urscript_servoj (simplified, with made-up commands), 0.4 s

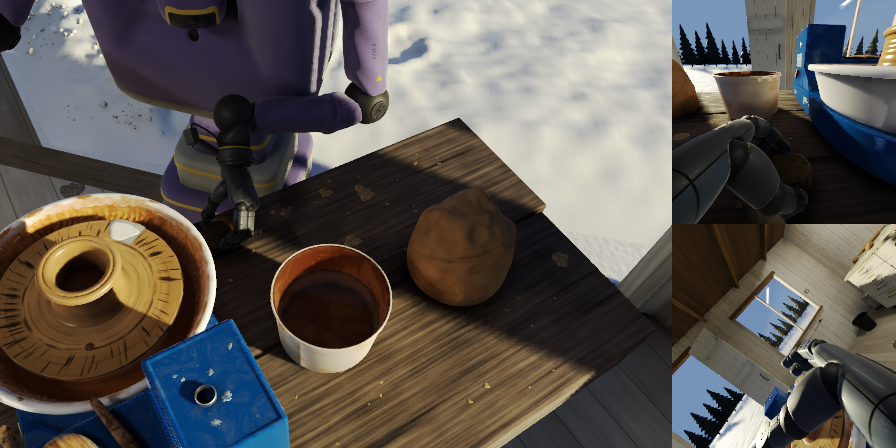R joints 27 29 -2 116 -93 44 -121, 529 -184 330, 5 99 14, 100 -5 0, 83, tips 17 -11 104, 26 92 107, 7 92 107. L joints 8 14 -43 120 142 83 -68, 457 132 21, 58 -30 -75, -53 -84 -7, 46, tips 17 -10 106, 26 -72 107, 7 -72 107. Torso joints 300. Camera 1007 399 855, -60 -7 -80, -23 97 8
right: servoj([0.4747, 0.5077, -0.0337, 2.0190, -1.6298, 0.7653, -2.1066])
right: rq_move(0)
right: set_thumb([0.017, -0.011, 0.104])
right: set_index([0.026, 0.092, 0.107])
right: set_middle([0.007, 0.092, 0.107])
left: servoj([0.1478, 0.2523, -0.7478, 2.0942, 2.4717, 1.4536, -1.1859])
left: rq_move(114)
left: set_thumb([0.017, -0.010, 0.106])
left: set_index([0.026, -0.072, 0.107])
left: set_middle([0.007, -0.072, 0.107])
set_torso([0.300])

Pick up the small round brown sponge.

left: rq_move(181)
left: set_thumb([0.017, -0.016, 0.105])
left: set_index([0.026, -0.065, 0.106])
left: set_middle([0.007, -0.068, 0.107])
